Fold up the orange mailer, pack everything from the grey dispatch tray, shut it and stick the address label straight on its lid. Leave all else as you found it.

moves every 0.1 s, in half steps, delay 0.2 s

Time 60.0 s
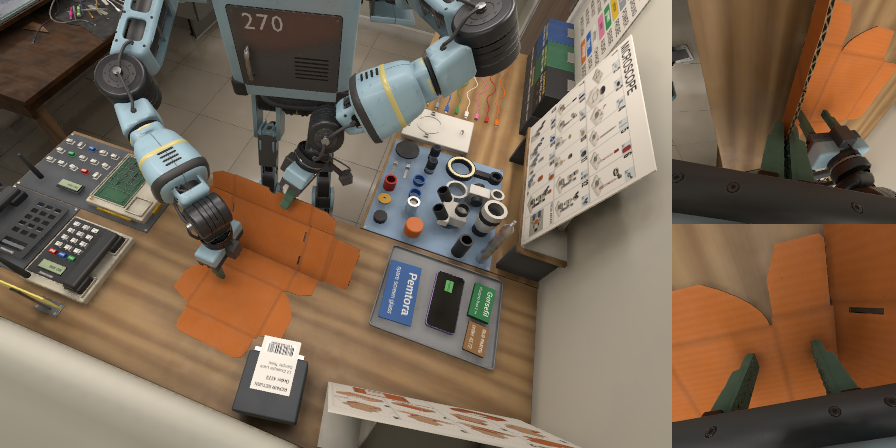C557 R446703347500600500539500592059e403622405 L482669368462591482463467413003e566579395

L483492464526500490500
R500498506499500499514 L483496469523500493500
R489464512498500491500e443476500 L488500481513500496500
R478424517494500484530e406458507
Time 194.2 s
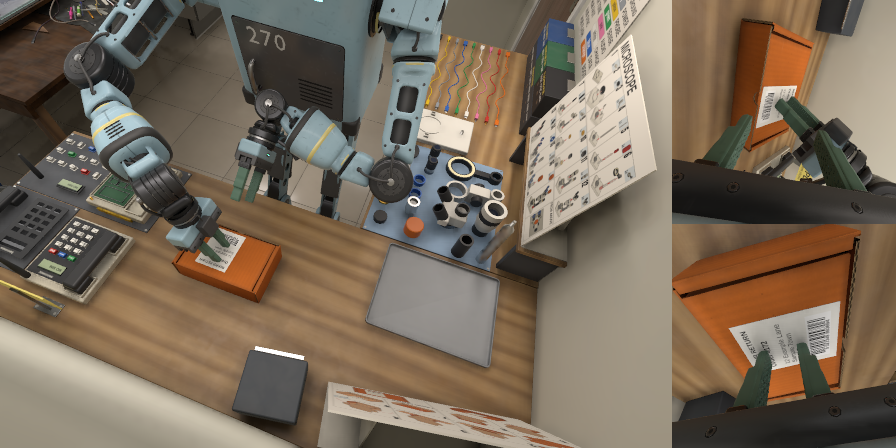C557 R445687347535593487535500594029e384625417 L458669371471559425479419445069e540653380

R501502501
R503490506
R508486517
R510490526
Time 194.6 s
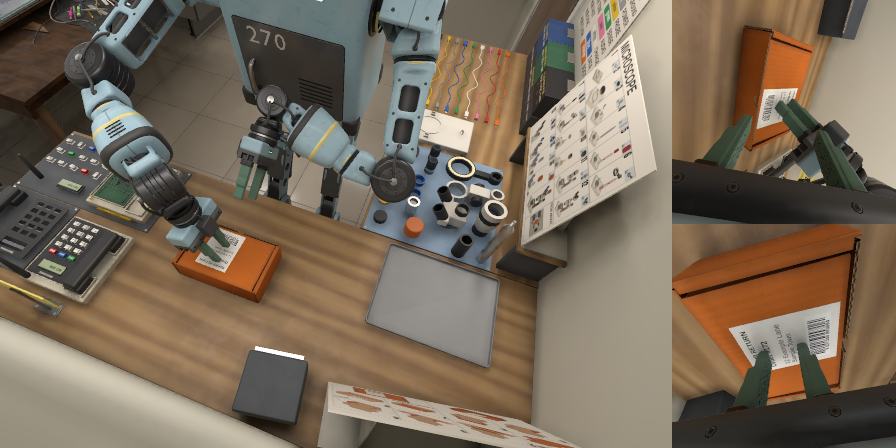C557 R445687347535593486535501594030e384625417 L459668371472561426478421443069e541653379

R507506523
R504516510
R501520501e503502500
R500520500
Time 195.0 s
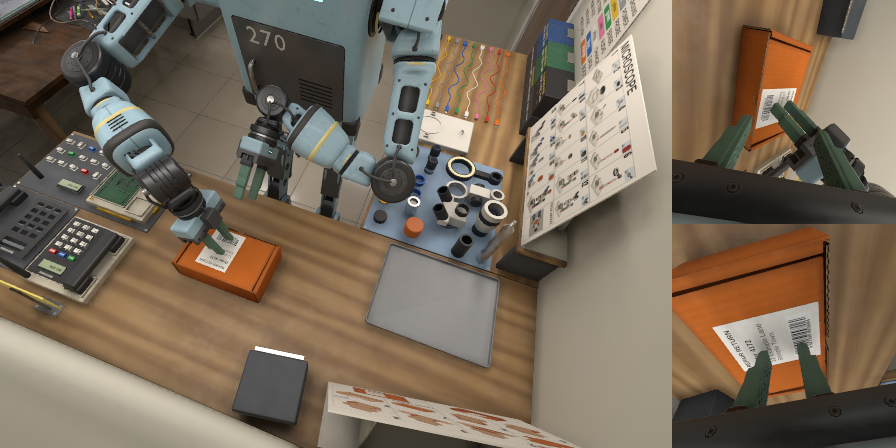C557 R446686351535593487535500594030e381625419 L459667371472561426478421443069e541653379

R500518503
R499512501503500500504
R491480505
R477442510501500501516
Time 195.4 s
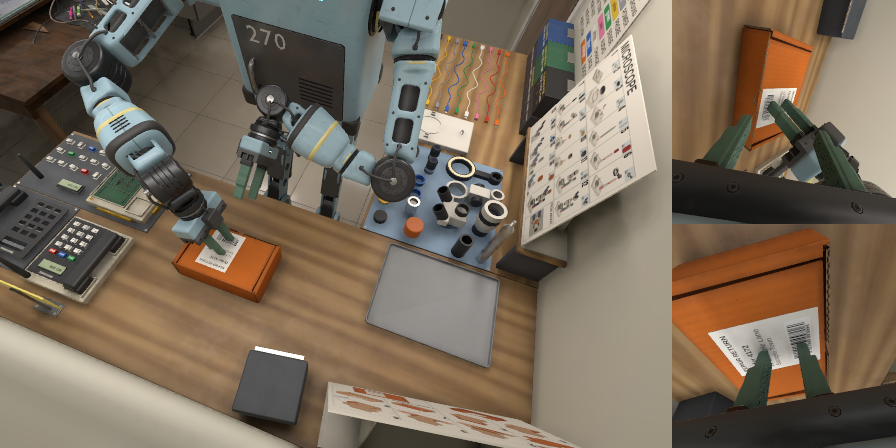C557 R447687351535592486535501594030e382625419 L459667371472561426478421443069e541653379

R452426519 L500496500500500500500
R430442533501500501517
R416458538504500502500
R410460538504500502519e439468552
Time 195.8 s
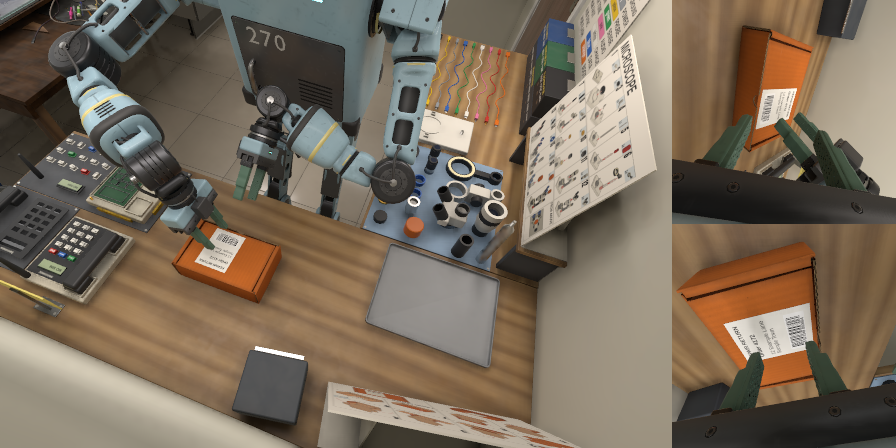C557 R441677353535593486535501594048e375620422 L459667371472561426478421443069e541653379

R407462541e442466558
R410462541501500501512
R425466533
R442476525501500501500
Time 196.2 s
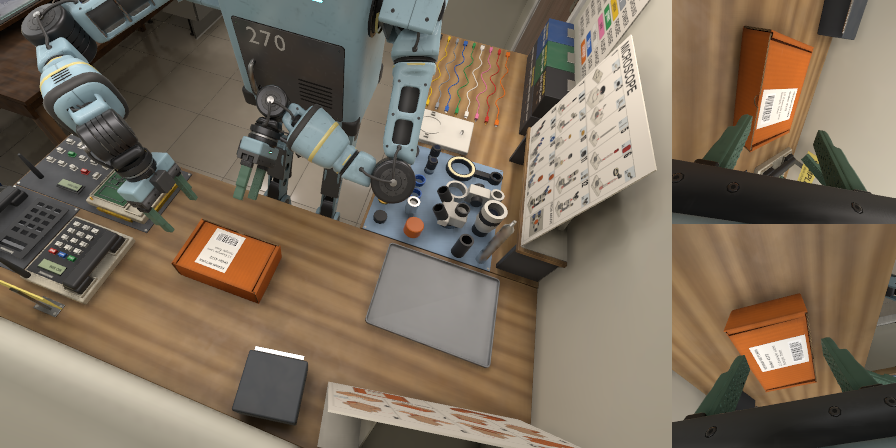C557 R422668362533593488535500594081e362614433 L459667371472561426478421443069e541653379

R470488514
R490496504
hold
hold
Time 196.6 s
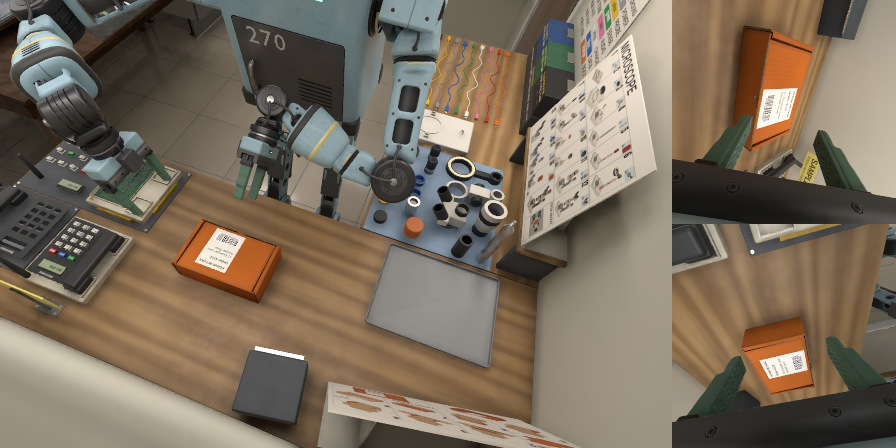C557 R409662368532594488535500594090e356610443 L459667371472561426478421443069e541653379

hold
hold
hold
hold
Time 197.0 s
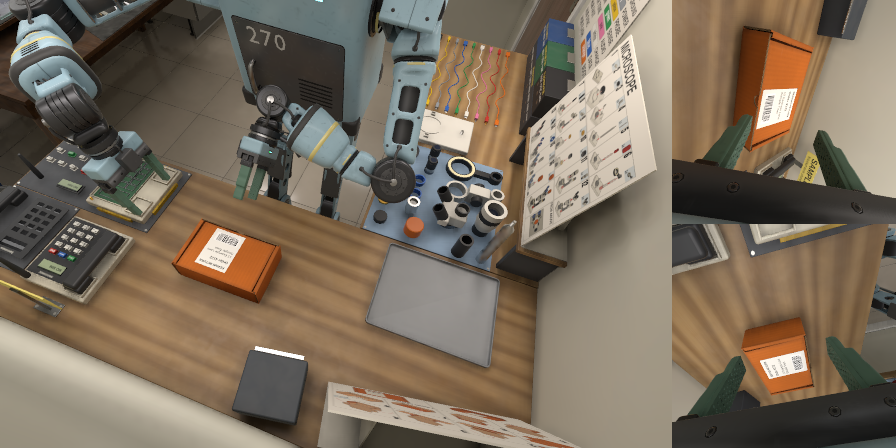C557 R409662368532594488535500594090e356610443 L459667371472561426478421443069e541653379

hold
hold
hold
hold
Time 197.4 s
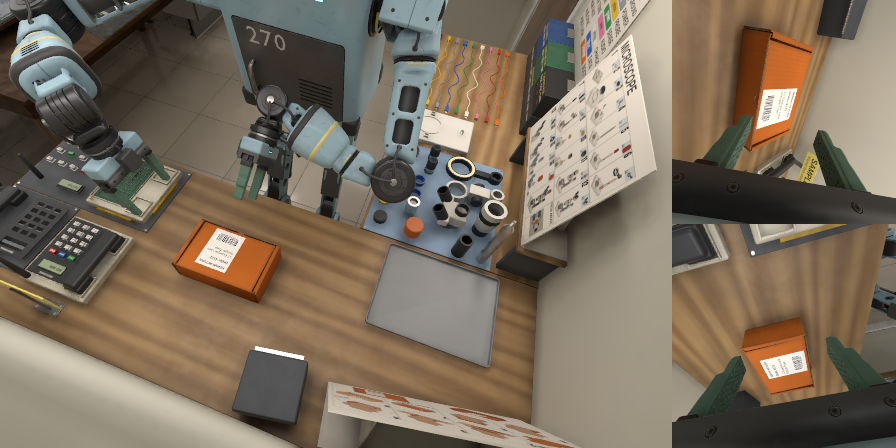C557 R409662368532594488535500594090e356610443 L459667371472561426478421443069e541653379

done
